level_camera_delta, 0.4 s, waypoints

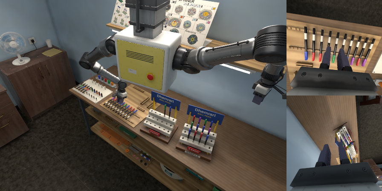R 602 638 740, 0 100 0, -74 0 -67, 24. L -211 1051 1206, -18 96 -22, -75 1 66, 21. Base. Camera 1171, -1 63 78, 100 1 0

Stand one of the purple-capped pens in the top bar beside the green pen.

R500500500 L419537564474499524500
